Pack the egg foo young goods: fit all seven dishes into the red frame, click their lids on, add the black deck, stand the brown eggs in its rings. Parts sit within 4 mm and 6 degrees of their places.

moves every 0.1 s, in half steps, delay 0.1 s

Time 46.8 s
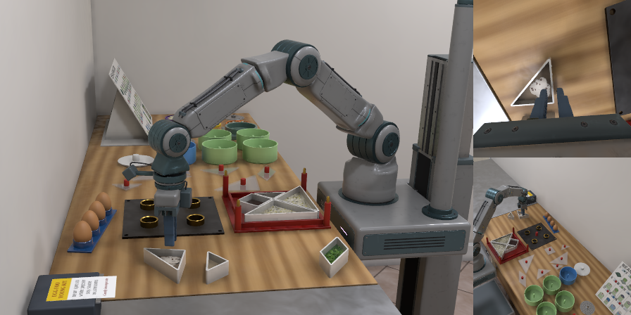C517 R473639545499600499505501600016e539547593

R500524502
R498528501
R500524500
R500514500
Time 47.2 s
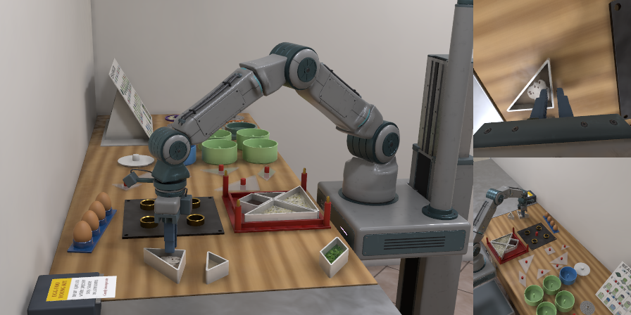C517 R473644545499600499506501600016e538549592

R500506500
R500502500500500500484
hold
hold
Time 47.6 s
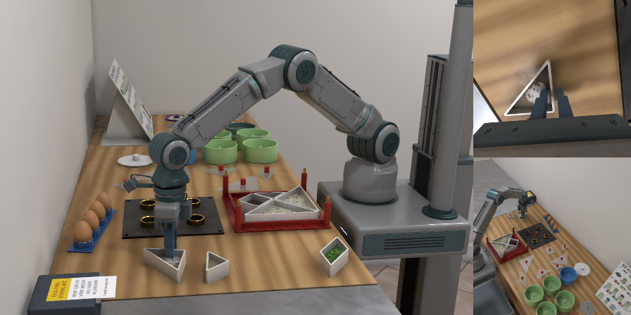C517 R473645545499600499506501600003e538550592

hold
hold
R500492502
R501480502
R504456509500496500500
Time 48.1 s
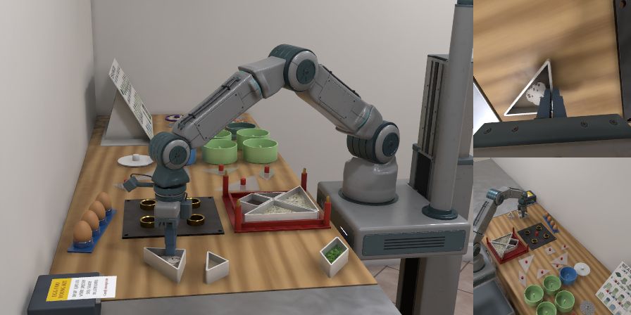C517 R473644545499600499506501600003e538549592

R508434520500488500500
R515420549500472500500
R527418576500454500500
R536428599500442500500
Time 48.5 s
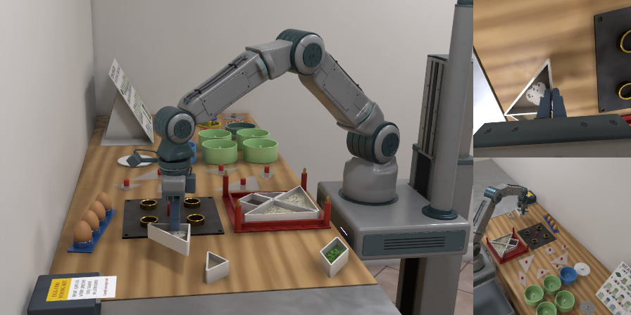C517 R476628555499600499485501599003e544536602

R542446611500436498500
R543472615500432498500
R542490617500432498500
R542496617500432498500
